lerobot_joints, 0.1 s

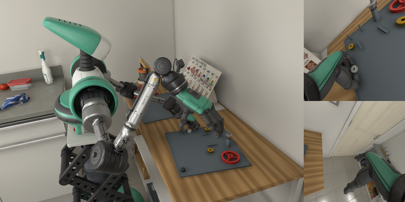R joints 2 73 56 110 58 -115 29, 334 -561 395, -1 0 -100, 77 -64 0, 96, tips 15 -12 123, 21 106 124, 4 106 125, -13 107 122, -28 104 102. L joints 51 16 -68 89 16 -74 60, 526 -31 2, 0 0 -100, -99 10 0, 22, tips 17 -21 106, 17 -72 107, 6 -44 74, -10 -40 66, -21 -39 59. Torso joints 268. Base. Camera 50 -1147 816, 21 87 -44, 96 -27 -8
{"right_j1.pos": 2.0, "right_j2.pos": 73.1, "right_j3.pos": 56.3, "right_j4.pos": 109.7, "right_j5.pos": 58.1, "right_j6.pos": -115.1, "right_j7.pos": 28.9, "right_grip.pos": 100, "right_thumb_x.pos": 15.0, "right_thumb_y.pos": -12.0, "right_thumb_z.pos": 123.1, "right_index_x.pos": 21.1, "right_index_y.pos": 105.7, "right_index_z.pos": 124.2, "right_middle_x.pos": 4.0, "right_middle_y.pos": 106.3, "right_middle_z.pos": 125.3, "right_ring_x.pos": -12.5, "right_ring_y.pos": 106.7, "right_ring_z.pos": 121.6, "right_little_x.pos": -28.1, "right_little_y.pos": 104.4, "right_little_z.pos": 102.2, "left_j1.pos": 51.4, "left_j2.pos": 16.1, "left_j3.pos": -68.2, "left_j4.pos": 88.6, "left_j5.pos": 16.1, "left_j6.pos": -74.1, "left_j7.pos": 60.1, "left_grip.pos": 23, "left_thumb_x.pos": 16.5, "left_thumb_y.pos": -21.3, "left_thumb_z.pos": 106.4, "left_index_x.pos": 16.7, "left_index_y.pos": -72.5, "left_index_z.pos": 107.3, "left_middle_x.pos": 6.2, "left_middle_y.pos": -44.0, "left_middle_z.pos": 74.0, "left_ring_x.pos": -9.9, "left_ring_y.pos": -40.0, "left_ring_z.pos": 65.7, "left_little_x.pos": -21.1, "left_little_y.pos": -39.4, "left_little_z.pos": 59.4, "t1.pos": 267.5, "forward.pos": 0.0, "left.pos": 0.0, "turn_left.pos": 0.0}

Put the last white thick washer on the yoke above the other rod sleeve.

{"right_j1.pos": 2.0, "right_j2.pos": 73.2, "right_j3.pos": 56.3, "right_j4.pos": 109.7, "right_j5.pos": 58.2, "right_j6.pos": -115.1, "right_j7.pos": 28.9, "right_grip.pos": 100, "right_thumb_x.pos": 14.9, "right_thumb_y.pos": -12.0, "right_thumb_z.pos": 123.1, "right_index_x.pos": 21.1, "right_index_y.pos": 105.6, "right_index_z.pos": 124.3, "right_middle_x.pos": 3.9, "right_middle_y.pos": 106.3, "right_middle_z.pos": 125.3, "right_ring_x.pos": -12.6, "right_ring_y.pos": 106.7, "right_ring_z.pos": 121.6, "right_little_x.pos": -28.2, "right_little_y.pos": 104.3, "right_little_z.pos": 102.2, "left_j1.pos": 51.3, "left_j2.pos": 15.9, "left_j3.pos": -68.3, "left_j4.pos": 88.2, "left_j5.pos": 16.1, "left_j6.pos": -73.9, "left_j7.pos": 60.1, "left_grip.pos": 14, "left_thumb_x.pos": 17.5, "left_thumb_y.pos": -29.8, "left_thumb_z.pos": 106.4, "left_index_x.pos": 17.7, "left_index_y.pos": -64.4, "left_index_z.pos": 107.3, "left_middle_x.pos": 6.2, "left_middle_y.pos": -44.0, "left_middle_z.pos": 74.1, "left_ring_x.pos": -10.0, "left_ring_y.pos": -40.1, "left_ring_z.pos": 65.3, "left_little_x.pos": -21.6, "left_little_y.pos": -40.1, "left_little_z.pos": 59.0, "t1.pos": 267.4, "forward.pos": 0.0, "left.pos": 0.1, "turn_left.pos": 0.0}
